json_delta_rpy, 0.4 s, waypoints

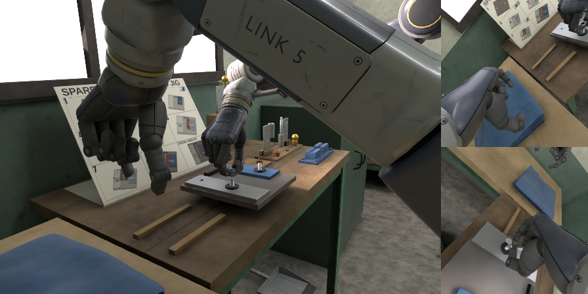R 453 49 78, 0 0 -100, 15 99 0, 8, tips 18 30 107, 18 61 109, 6 44 65, -10 42 58, -22 41 53. L 453 344 172, 0 0 -100, -88 47 0, 41, tips 15 -9 117, 15 -85 118, 6 -44 74, -10 -40 66, -21 -39 59. Base. Camera 235 624 296, 37 -89 -25, -93 -38 -4

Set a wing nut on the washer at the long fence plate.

{"right": {"position": {"x": -1.1, "y": -1.1, "z": -9.6}, "rotation": {"roll": 0.2, "pitch": -0.2, "yaw": -0.3}, "grip": 0.00, "thumb": {"thumb_x": -0.5, "thumb_y": 2.0, "thumb_z": -1.8}, "index": {"index_x": 0.7, "index_y": -5.0, "index_z": -2.7}, "middle": {"middle_x": 0.0, "middle_y": 0.1, "middle_z": 0.0}, "ring": {"ring_x": -0.2, "ring_y": 0.2, "ring_z": -0.3}, "little": {"little_x": 0.7, "little_y": -0.9, "little_z": 0.3}}, "left": {"position": {"x": -0.2, "y": -0.6, "z": 0.3}, "rotation": {"roll": 0.0, "pitch": 0.2, "yaw": 0.0}, "thumb": {"thumb_x": -0.1, "thumb_y": 0.1, "thumb_z": 0.0}, "index": {"index_x": -0.2, "index_y": 0.4, "index_z": 0.0}, "middle": {"middle_x": 0.0, "middle_y": 0.0, "middle_z": 0.1}, "ring": {"ring_x": -0.1, "ring_y": 0.2, "ring_z": -0.5}, "little": {"little_x": -0.4, "little_y": 0.1, "little_z": 0.2}}, "base": {"forward": 0.1, "left": 0.6, "turn_left": 0.0}}
